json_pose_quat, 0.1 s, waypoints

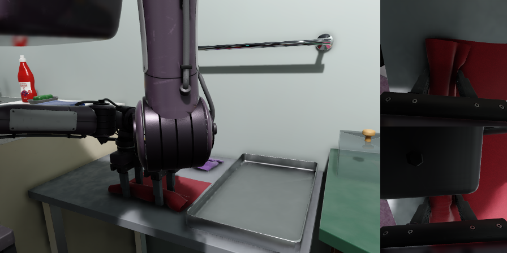R 370 -9 737, 0 0 -100, 100 -3 0, 48. L 374 102 736, 0 0 -100, 100 -4 0, 48. Base. Camera -218 -392 1104, 86 44 -25, 44 -90 -4
{"right": {"position": [0.370, -0.009, 0.737], "rotation": [0.000, -0.716, -0.698, -0.003], "gripper": 0.048}, "left": {"position": [0.374, 0.102, 0.736], "rotation": [0.001, 0.720, 0.694, 0.001], "gripper": 0.048}, "base": [0.000, 0.000, 0.000]}

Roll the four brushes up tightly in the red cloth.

{"right": {"position": [0.370, -0.009, 0.743], "rotation": [0.000, -0.717, -0.697, 0.002]}, "left": {"position": [0.374, 0.102, 0.743], "rotation": [-0.002, 0.719, 0.695, 0.000]}, "base": [-0.001, 0.000, 0.000]}
